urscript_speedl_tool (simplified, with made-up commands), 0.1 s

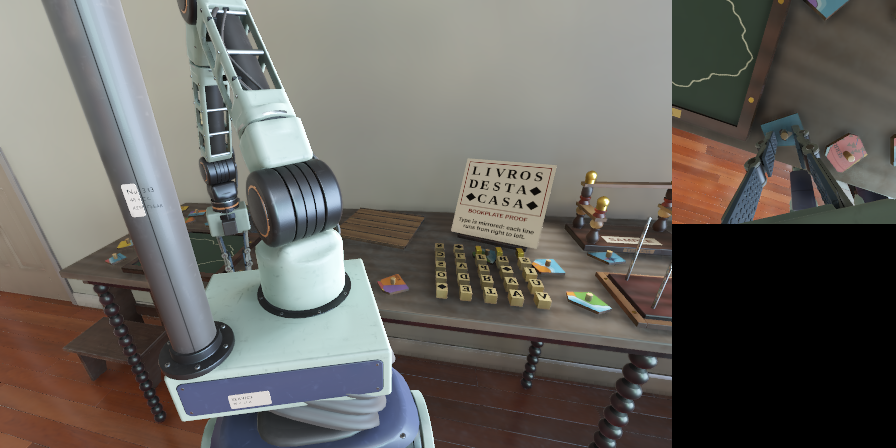R -293 456 735, -1 100 1, 94 1 34, 28. Base. Camera 488, -3 42 91, 100 7 0

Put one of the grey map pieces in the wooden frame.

speedl(in_tool([0.000, 0.000, 0.000, 0.00, 0.00, 0.00]), a=5)
rq_move(242)
set_base([0.000, 0.000, 0.00])
